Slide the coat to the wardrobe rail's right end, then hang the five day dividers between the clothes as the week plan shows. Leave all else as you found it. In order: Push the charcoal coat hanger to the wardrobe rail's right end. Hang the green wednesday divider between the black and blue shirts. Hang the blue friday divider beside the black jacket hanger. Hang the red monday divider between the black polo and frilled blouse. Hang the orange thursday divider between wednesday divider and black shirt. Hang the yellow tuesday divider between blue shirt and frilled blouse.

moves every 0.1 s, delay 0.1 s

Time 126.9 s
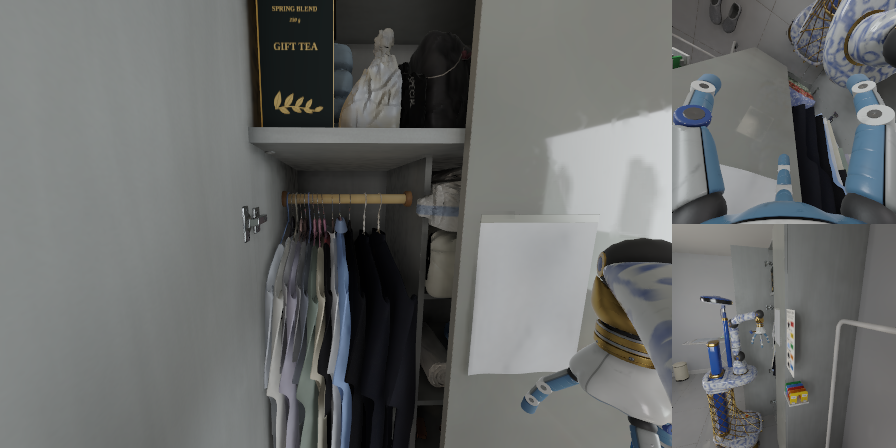C509 R591588310500600500400500497142t500418647i571541647m429541647e542548250 E498509

hold
Rt500506500i495497500m505497500
R499500499t500512500i490494500m510494500
Rt500511500i490494500m510494500
Rt500509499i491495499m509495499
Rt500506500i491495500m509495500
Rt500505500i490495500m510495500
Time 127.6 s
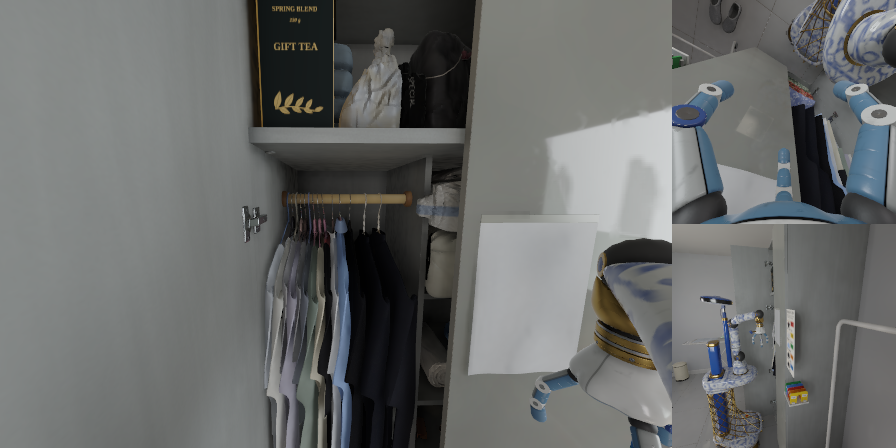C509 R591588310500600500400500497115t500434647i556532647m444532647e542548250 E498509

Rt500506500i490494500m510494500
R500499500t500507500i490494500m510494500
R500495500t500508500i490494500m510494500e500495500
R500488500t500508500i490494500m510494500e500488499
R500482500t500508500i490494500m510494500e500482499
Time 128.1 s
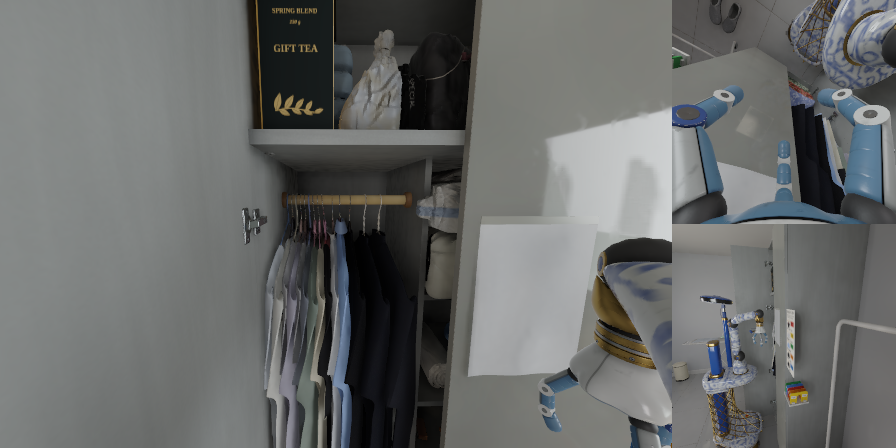C509 R591587310500600500400500497084t500445647i541524647m459524647e542548250 E498509

R500480500t500508500i490494500m510494500e500480500
R500484500t500508500i489494500m511494500e499482500
R500491500t500511500i489494500m511494500e500490500
Rt500512500i489494500m511494500
Rt500512500i489493500m511493500
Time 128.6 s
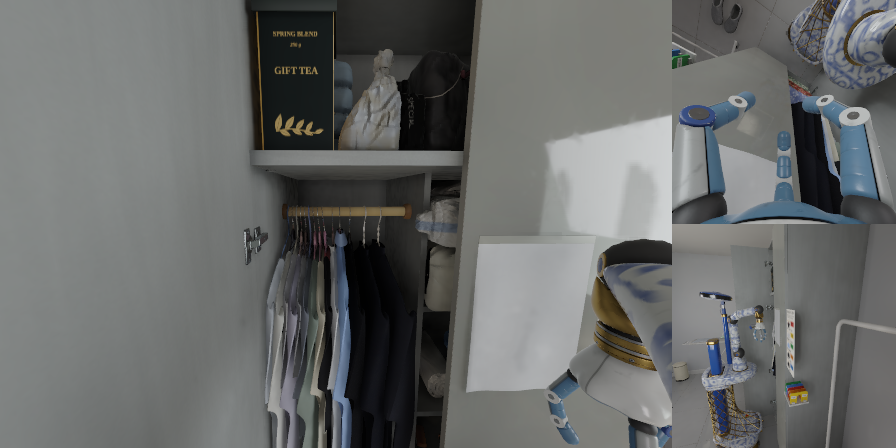C509 R591588309500600500400500497050t500460647i525515647m475515647e542548250 E498509

R500500500t500512500i489493500m511493500
Rt500513500i489493500m511493500
Rt500513500
Rt500513500i494497499m506497499
Rt500513500i496498499m504498499 B498496503
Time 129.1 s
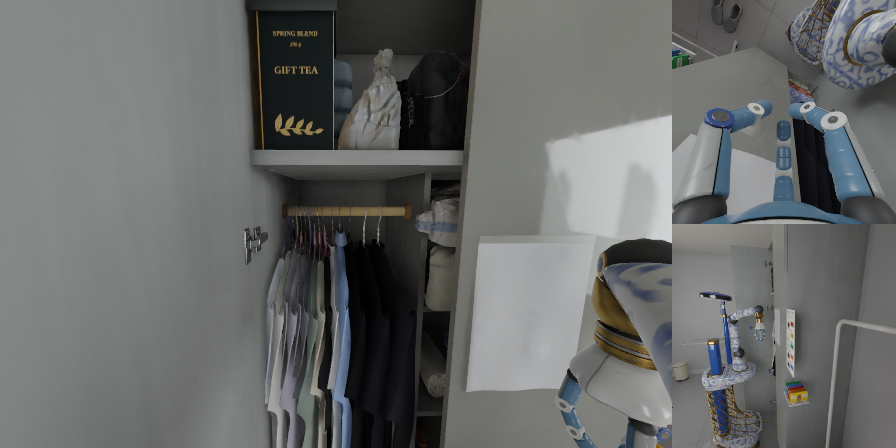C509 R591588309500600500400500497015t500480647i511506647m489506647e542548250 E498509

Rt500503498i493496497m507496497 B494488508
Rt500511493i483490489m517490489 B490480512
Rt500503500i499500500m501500500 B487474516
Rt500509497i490496494m510496494 B485468520
Rt500503500i496500498m504500498 B483464523
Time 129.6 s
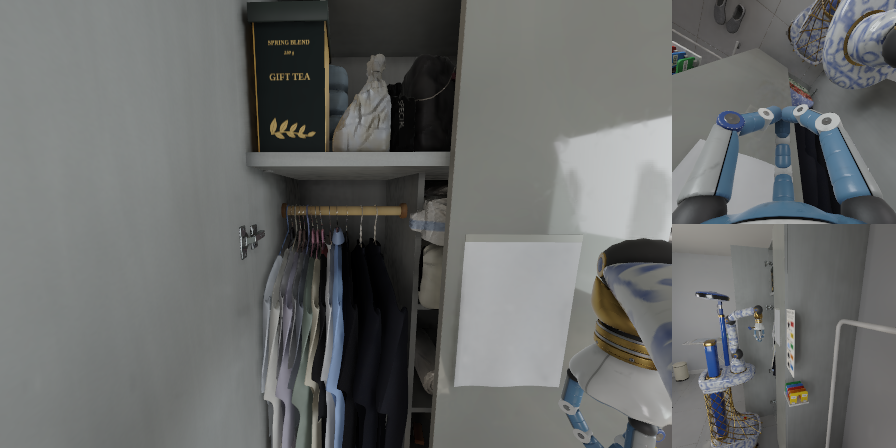C509 R591588309501600500400501497000t500490645i506503645m494503645e542548249 E498509

Rt500498502i503502502m497502502 B482463524
Rt500498501i501501501m499501501 B482464523
Rt500501499i498500499m502500499 B483466522
Rt500501501i501502501m499501501 B486470519
B489475515
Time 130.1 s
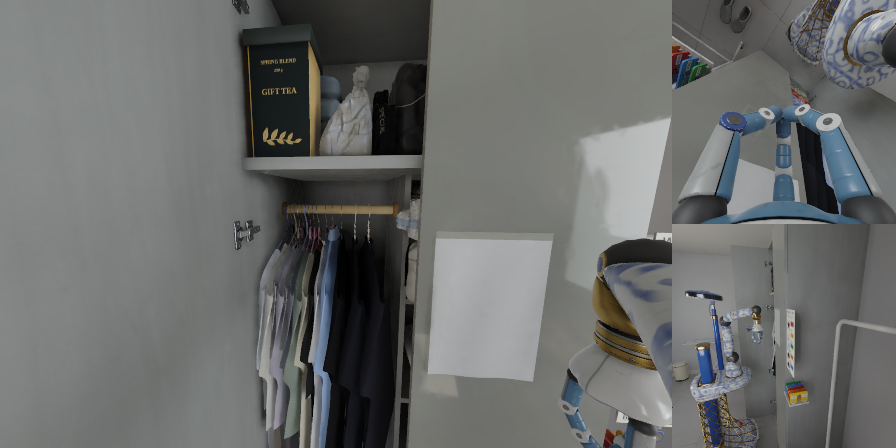C509 R591588310500600500400500497002t500490646i507504646m493504646e541548250 E498509

Rt500500501 B492483511
Ri501500500m499501500 B495492506
hold
hold
hold
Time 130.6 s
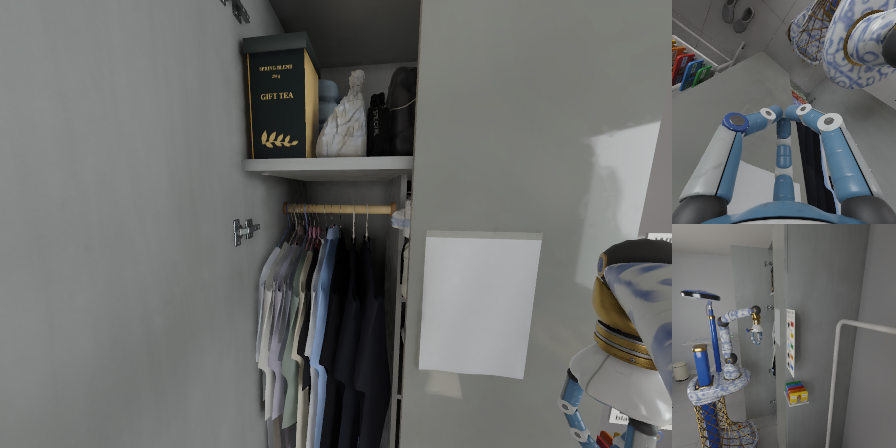C509 R591588309500600500400500497004t500490647i509505646m491505646e542548249 E498509

hold
hold
hold
hold
E496502
E477511
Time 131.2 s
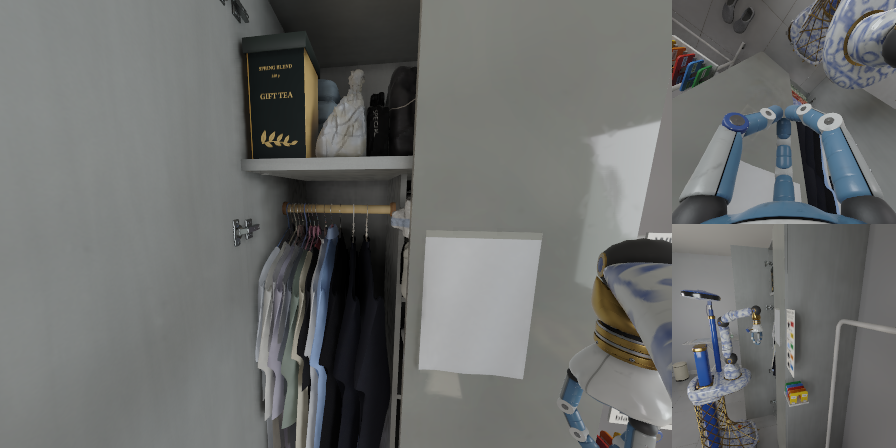C509 R590588310500600500400500496004t500490647i509505646m491505646e542548250 E498509

E448524
E424535
E420538
E438529
hold
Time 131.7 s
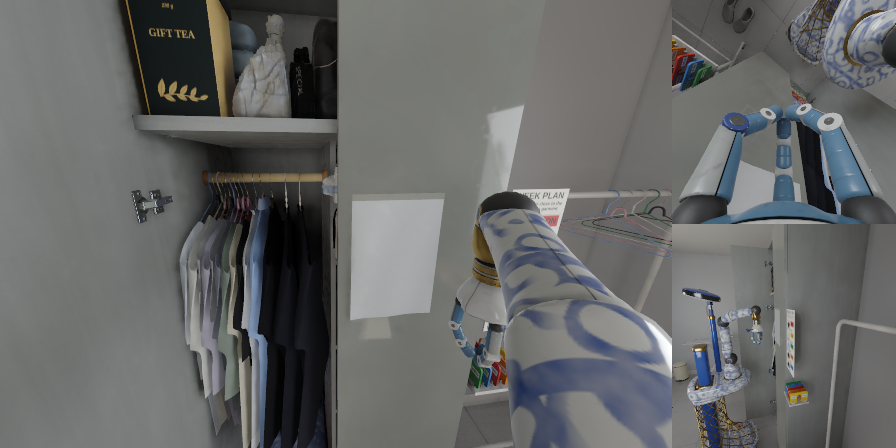C518 R558584333500600500407500464004t500490647i509505646m491505646e531544261 E479518

hold
hold
hold
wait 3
R500500500500501501500
R498501499501504503500
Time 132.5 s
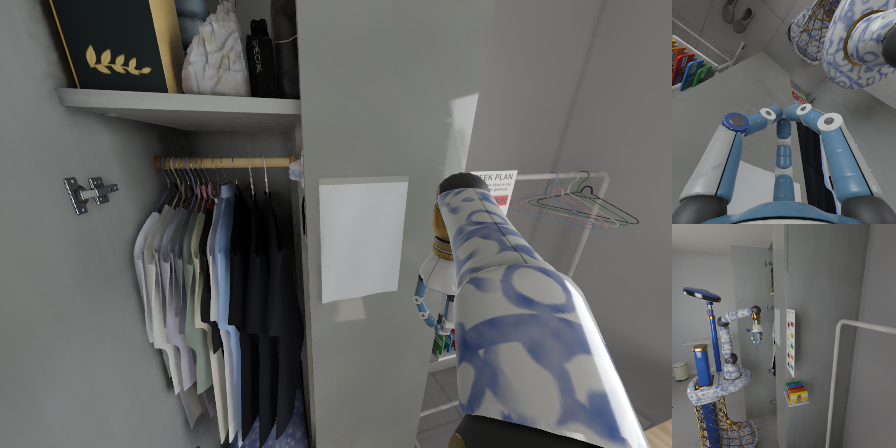C519 R552583336500600500409500459004t500490647i509505646m491505646e530544262 E476519

R494501497502509506500
R490501494502515511500e496500493
R487500493502520516500e492500492
R484498495503525519500e491501490
R481495496503530522500e489502489
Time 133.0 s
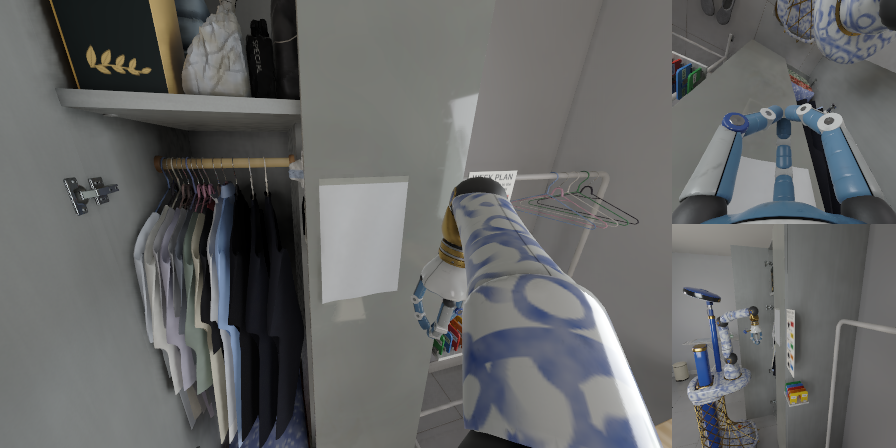C519 R547584334482598506403483484004t500490647i509505646m491505646e527544258 E476519

R479490498502533526500e486502489
R479485501502534528500e483501491
R482481505502534530500e480502493
R485478508501534531500e478502496
R489475510501532531500e478503499
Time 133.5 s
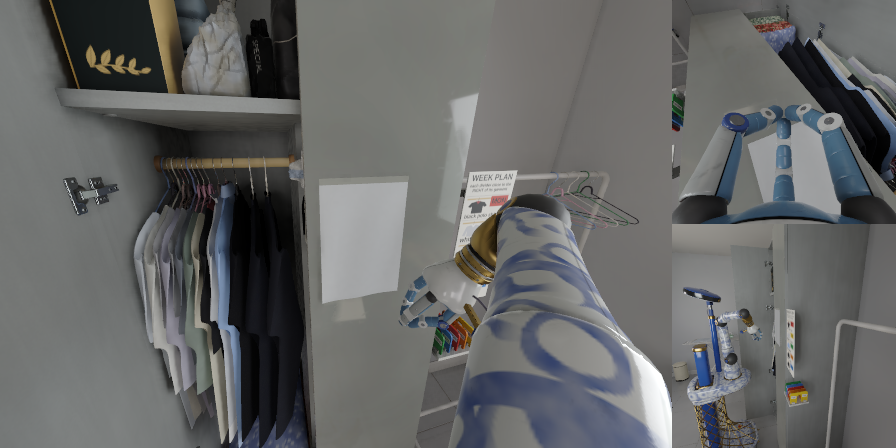C519 R535576336448579532431439539005t500490647i509505646m491505646e517545253 E476519

R493474511501529529500e478503501
R497475510501525527500e479503503
R500477509501521524500e482502505
R503481508501516520500e486502506
R503486506502512515500e490501505
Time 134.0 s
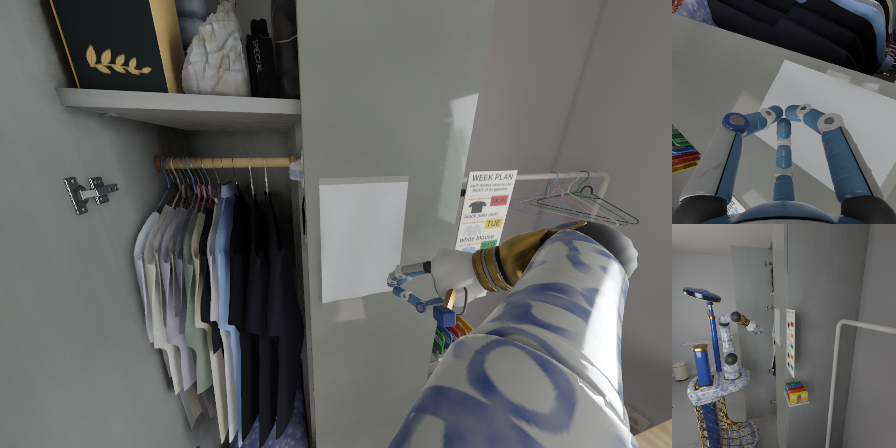C519 R532562342439550561492419558005t500490647i509505646m491505646e507546255 E476519

R502492504501507510500e493501503
R501496501501503504500
hold
hold
R494497501499502503500
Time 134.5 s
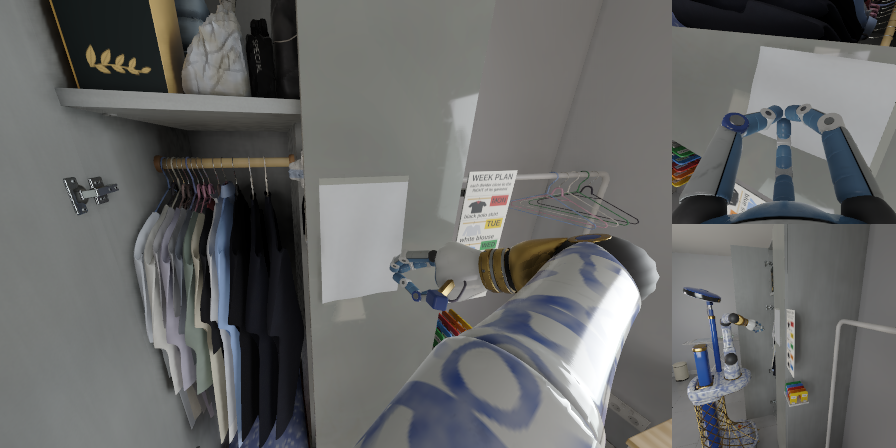C519 R533559343440542568507418557005t500490647i509505646m491505646e505547256 E476519

R487494501498504505500
R477490501498507508500
R471486501497509510500
R473487501497508510500
R478490501498506509500
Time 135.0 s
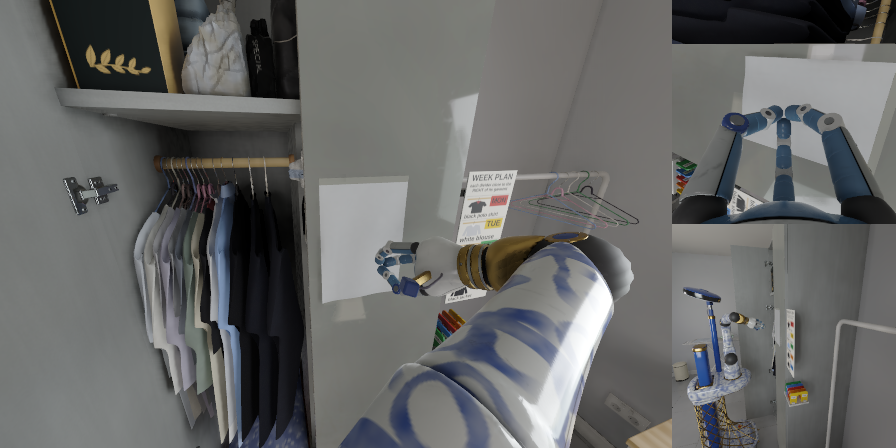C519 R523554344443537573524423559005t500490647i509505646m491505646e496551250 E476519

R480491501499506508500e481509494
R478490501498506508500e480510495
R471486502498508511500e477514491
R464483502498509515500e472519488
R460482501498510516500e470522489
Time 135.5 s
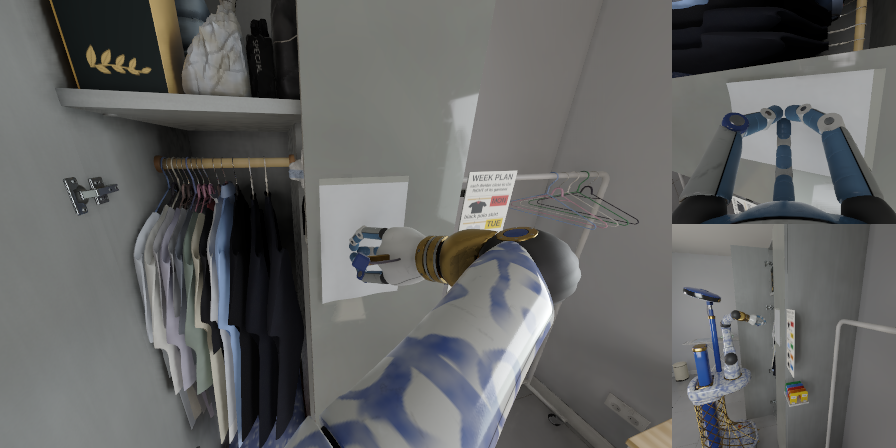C519 R509548346447530579546432557005t500490647i509505646m491505646e483558245 E476519

R459482502497510516500e471524490
R460481503498510516500e472524492
R460481503499509516500e474524494
R461483504499508516500e476523496
R463484506499508516500e478522499
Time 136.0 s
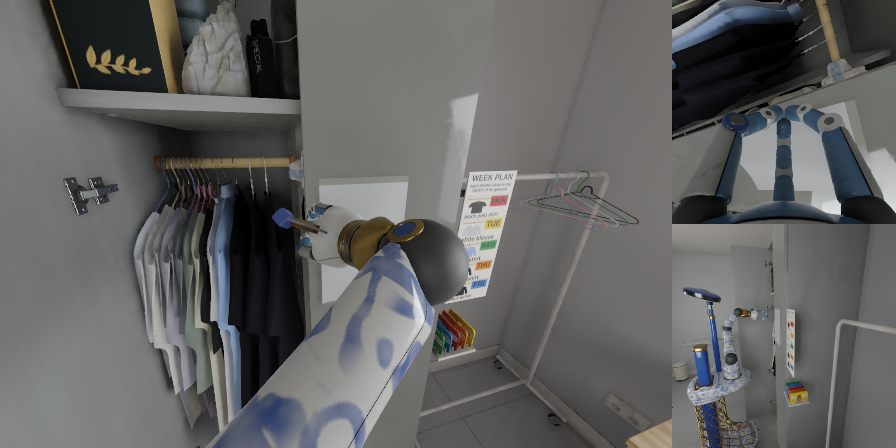C519 R488538348456519588574452548005t500490647i509505646m491505646e469570242 E476519

R465484509500507515500e481519502
R467485511500507513500e483517505
R469486514501506513500e485514508
R471487517501505512500e487512511
R473488520501504511500e489509513
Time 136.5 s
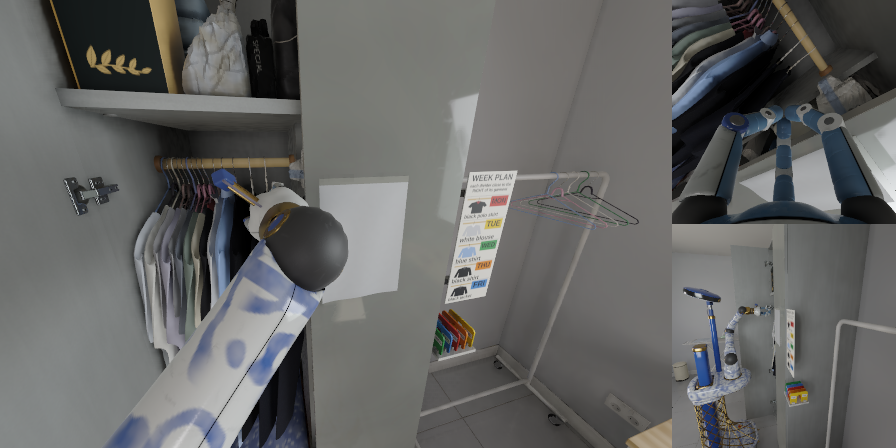C519 R470529355465509593589474537005t500490647i509505646m491505646e460579246 E476519

R474489522502504510500e490508515
R477490525502504510500e492506517
R479491527502503509500e493503520
R482491530502502508500e494501523
R484492533502502506500e496500525
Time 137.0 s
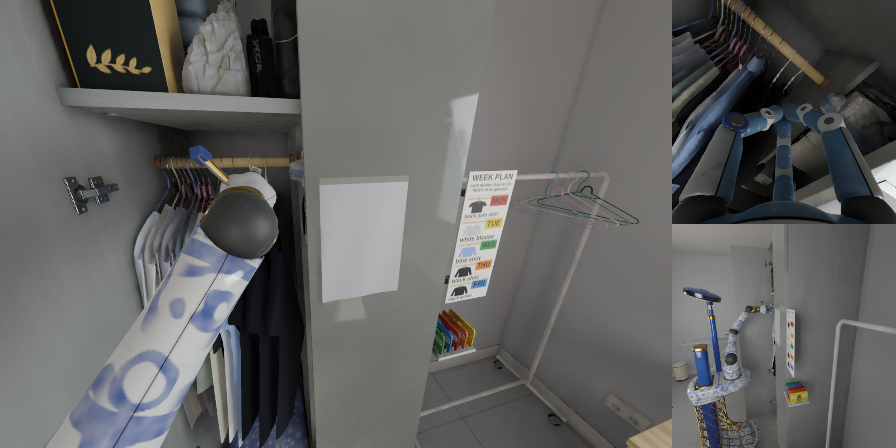C519 R457523368471502596595491529005t500490647i509505646m491505646e456581256 E476519

R485493536502502506500e498499527
R487494539503501505500e500498529
R489494541503501504500e502497531
R492495543502501503500e504496534
R494496542502500502500e506496533
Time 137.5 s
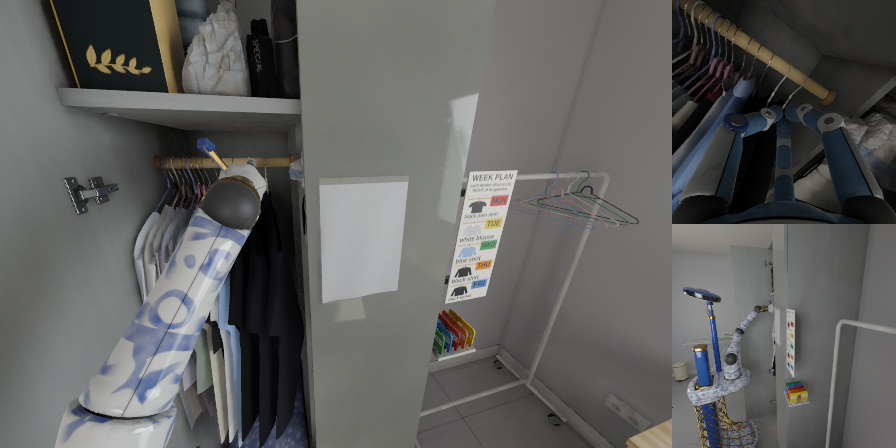C519 R450520389474496597597499526005t500490647i509505646m491505646e456579273 E476519

R496498538502499502500e506497531
R498498527502499501500
R500499518
R500499509
hold
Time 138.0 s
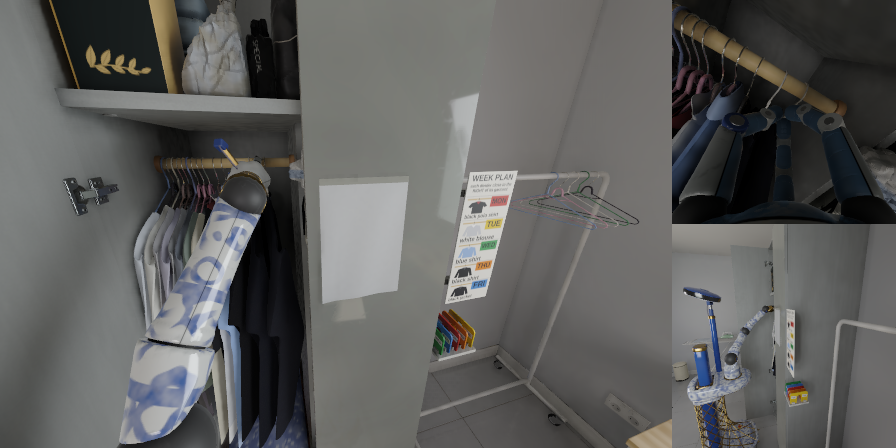C519 R448519405474493596597501526005t500490647i509505646m491505646e459578285 E476519

hold
hold
hold
R500504508
R500509515498500499500
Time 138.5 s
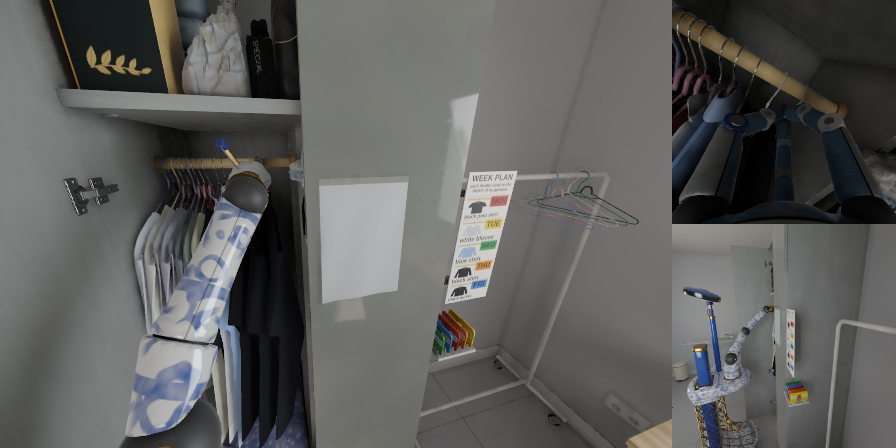C519 R448519406474493596596500526005t500490647i509505646m491505646e459578285 E476519

R500513522497501499500
R499515526497501499500
R498514526497500499500e506504522
R498511523497500499500e506504521
R498507520e507502519
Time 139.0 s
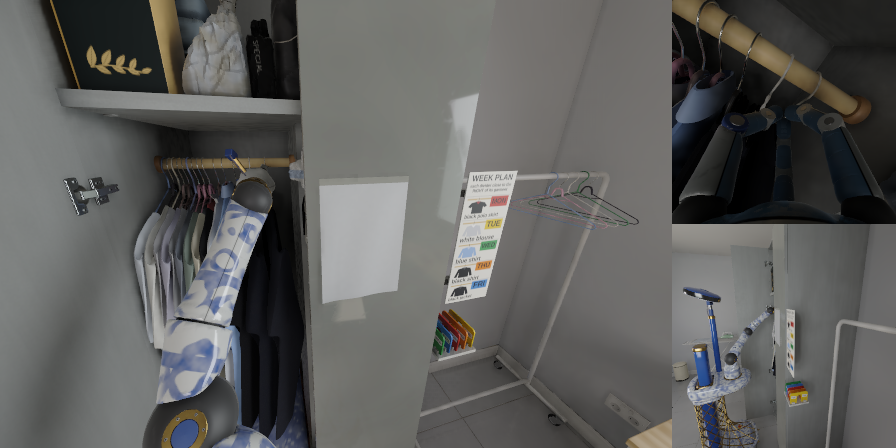C519 R448526418475499597597500525005t500490647i509505646m491505646e462580296 E476519

R497504517
R497501516
R497500516500501500500
R501500514500506500500
R507500511500512500500
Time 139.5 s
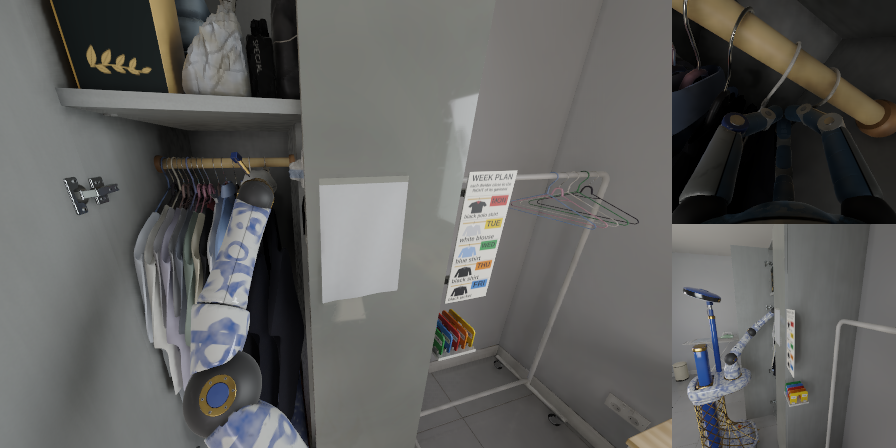C519 R446528428477500597597500523003t500490647i508503646m491505646e465581305 E476519

R511500510500515500500i501502501
R512500510500515500500i502503502
R513499507500512500500
R512499505500508500500i502503501
R511498503500505500500i501503501
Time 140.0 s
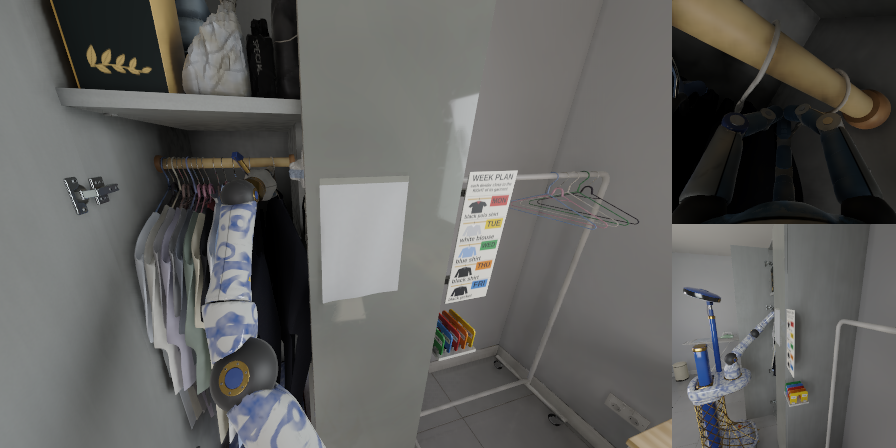C519 R453527432500500600600500500004t500490647i509504647m491505646e469583312 E476519

R511498503500504500500i501504501
R508499502
R504499501500501500500
hold
hold
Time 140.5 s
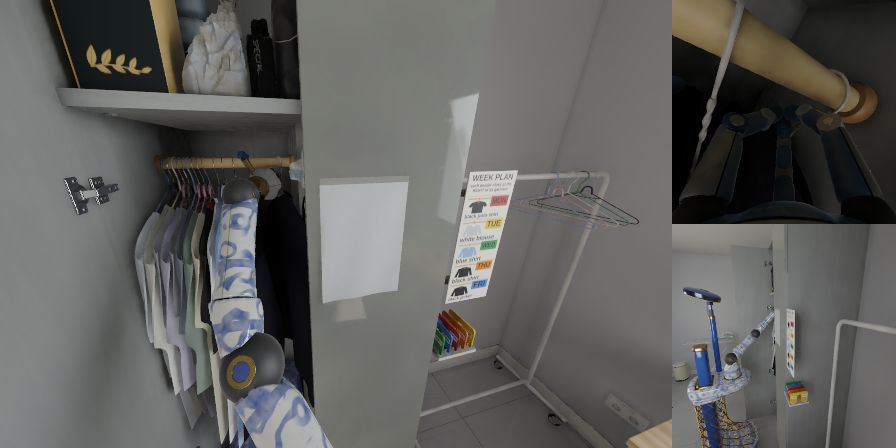C519 R456527433506500600600499494004t500490647i508505647m491505646e470583314 E476519

Ri502503501
hold
hold
Ri501503501
hold
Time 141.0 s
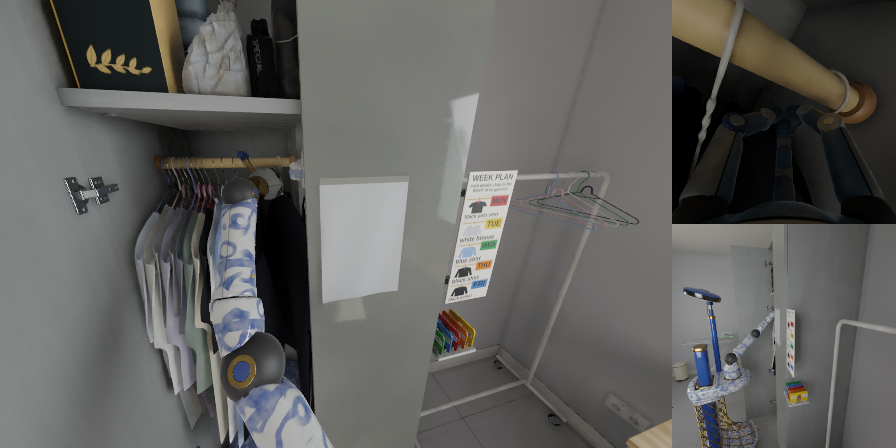C519 R456527433506500600600499494005t500490647i509505647m491505646e470583314 E476519

hold
hold
hold
hold
hold
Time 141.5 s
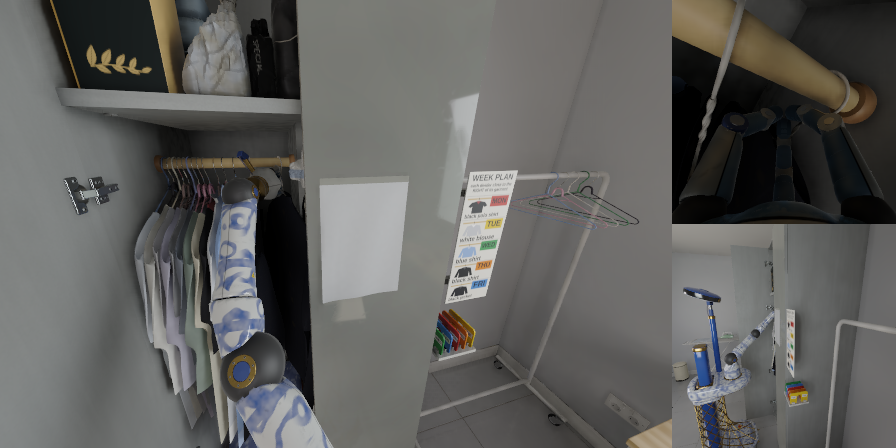C519 R456527433506500600600499494005t500490647i509505647m491505646e470583314 E476519

Ri500503500
hold
hold
hold
hold
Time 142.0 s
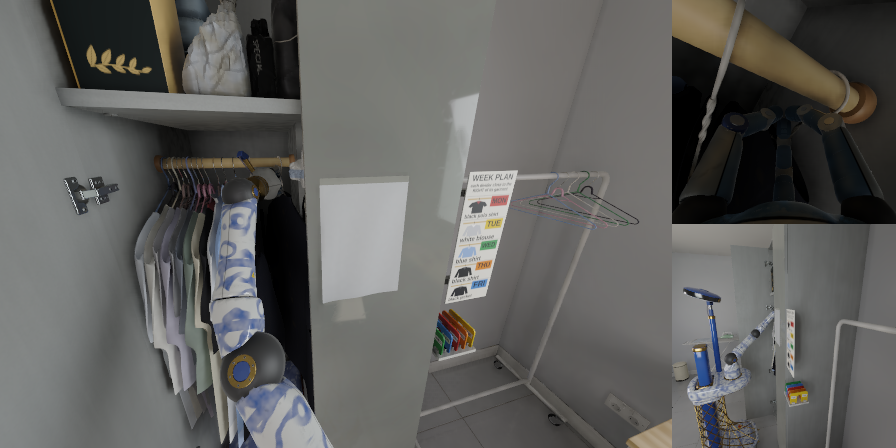C519 R456527433506500600600499494005t500490647i509505646m491505646e470583314 E476519

Ri501502501
hold
hold
hold
hold
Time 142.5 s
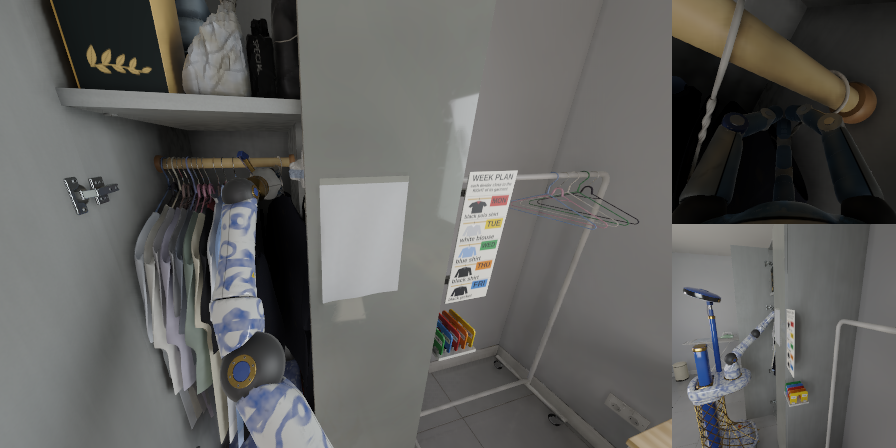C519 R456527433506500600600499494005t500490647i509505647m491505646e470583314 E476519

hold
hold
hold
hold
Ri500502500
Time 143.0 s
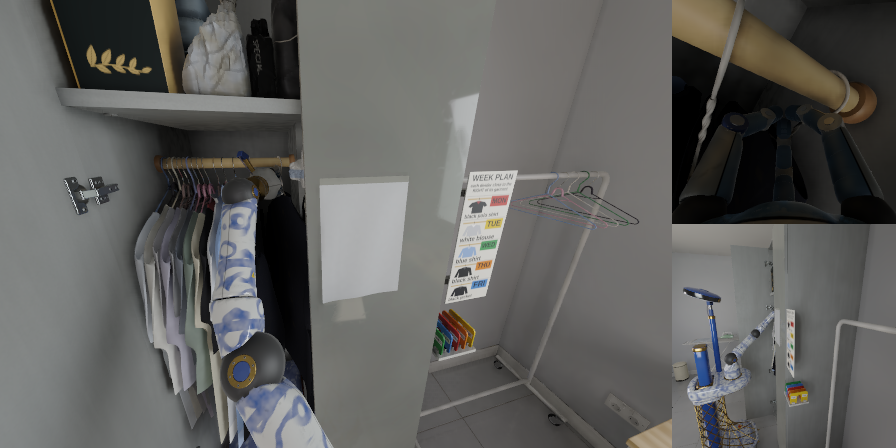C519 R456527433506500600600499494005t500490647i509505647m491505646e470583314 E476519

hold
hold
hold
hold
hold
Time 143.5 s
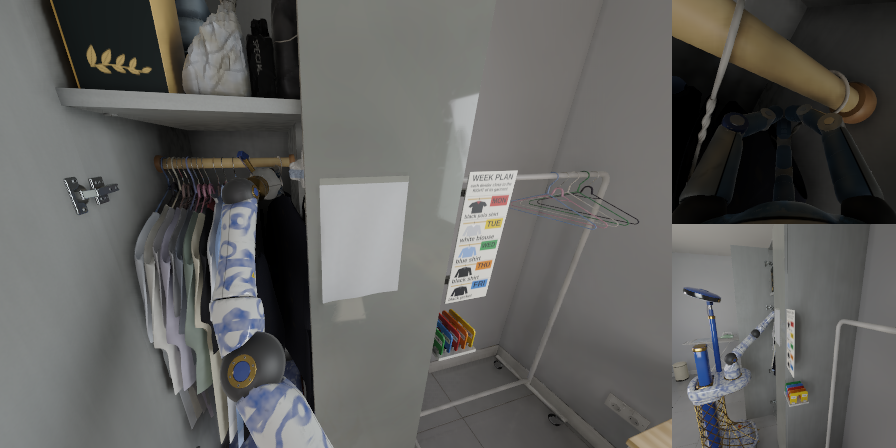C519 R456527433506500600600499494004t500490647i509505646m491505646e470583314 E476519

hold
Ri501503501
hold
R503500500
R505500501
hold
R503499501
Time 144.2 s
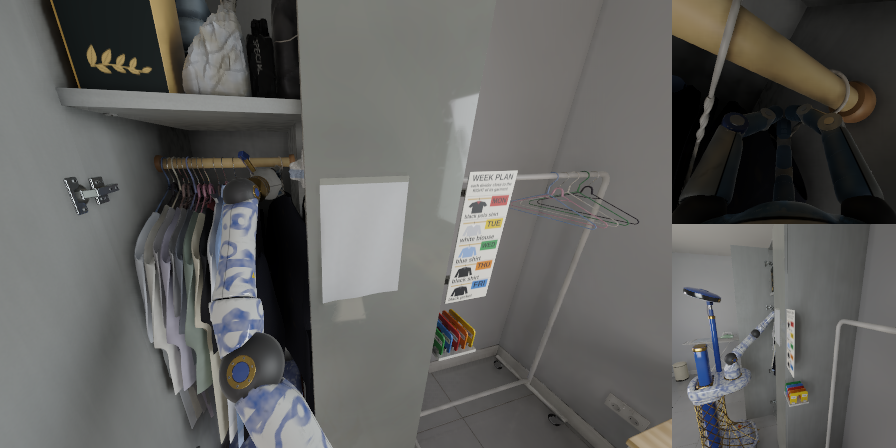C519 R457527433506500600600499494005t500490647i509505647m491505646e470583314 E476519

hold
hold
hold
hold
hold
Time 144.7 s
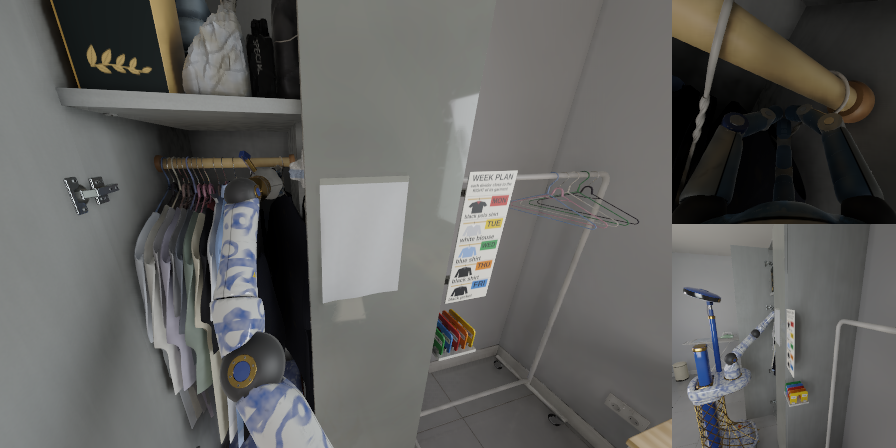C519 R457527433506500600600499494005t500490647i509505647m491505646e470583314 E476519

hold
hold
hold
hold
Ri500502501
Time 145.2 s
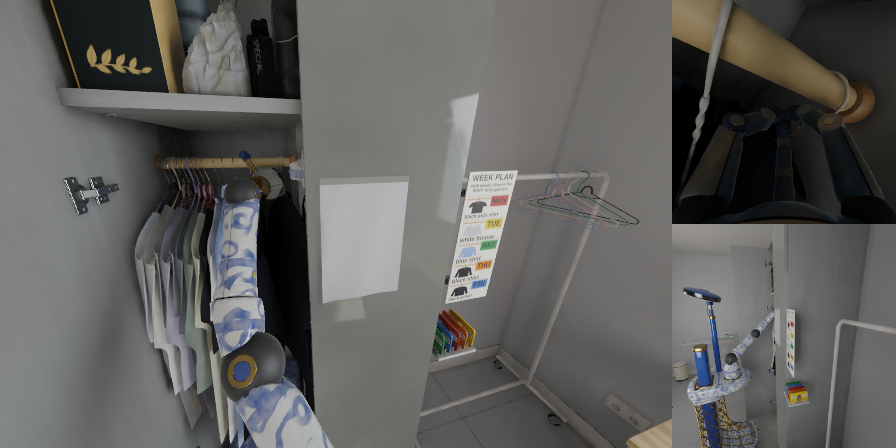C519 R457527433506500600600499494005t500490647i509505647m491505646e470583314 E476519

hold
hold
hold
hold
hold
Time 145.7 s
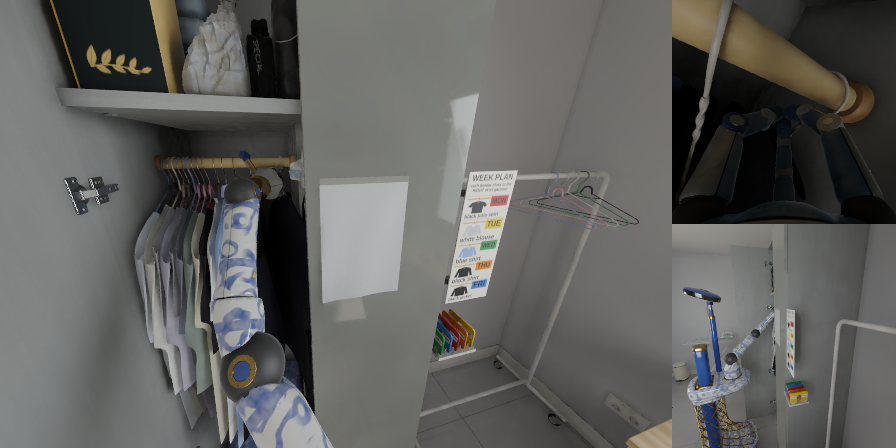C519 R457527433506500600600499494005t500490647i509505647m491505646e470583314 E476519

hold
hold
hold
hold
hold
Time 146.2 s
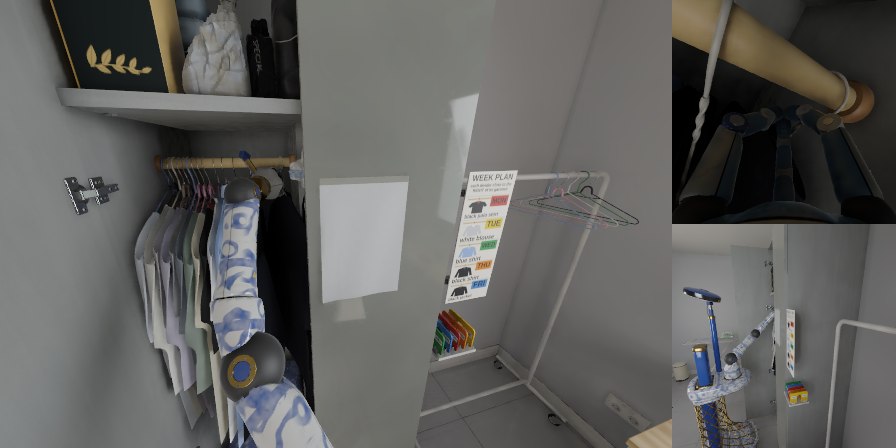C519 R457527433506500600600499494005t500490647i509505647m491505646e470583314 E476519

hold
hold
hold
Ri501502500
hold
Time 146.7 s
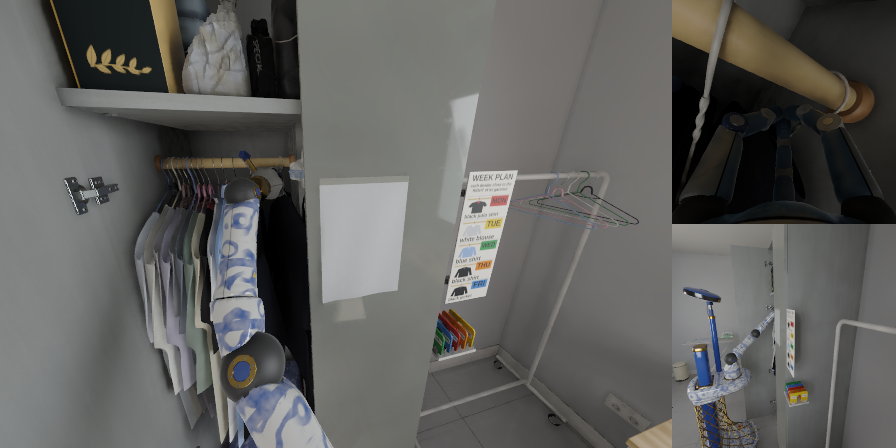C519 R457527433506500600600499494005t500490647i509505647m491505646e470583314 E476519

hold
hold
hold
hold
hold
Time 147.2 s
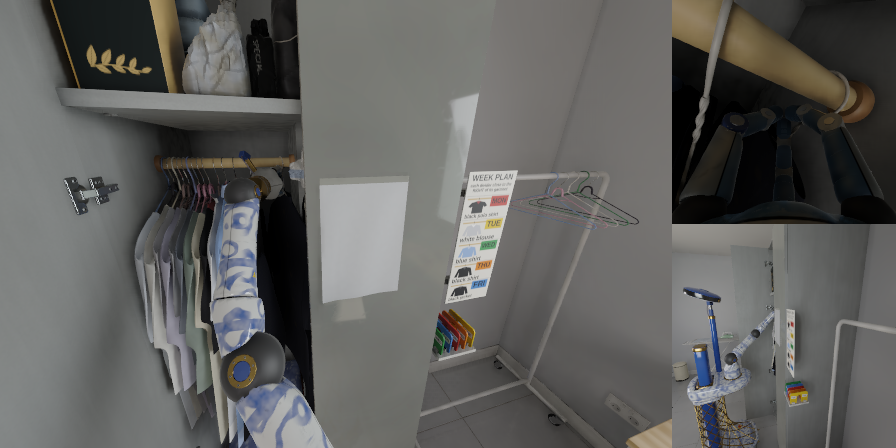C519 R457527433506500600600499494004t500490647i509505646m491505646e470583314 E476519

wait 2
R497500493t500497500i504504500m498502500
R493499484t500495500i506506500m496503500
R491496470500498500500
R494494460501496501500i502500500e473505463
R500492451501494501500e474502454
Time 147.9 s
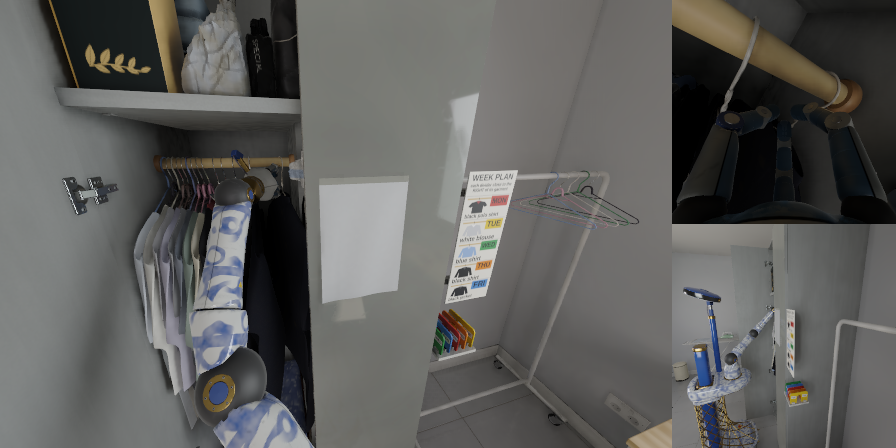C519 R454526422502499600600500498015t500485647i514510646m487508646e461585303 E476519

R505492447500492500500e480496448
R510494446500492500500e486494447
R512497447500494500500e490496448
R513500448500495500500e493498449
R515503448501495501500e495501451
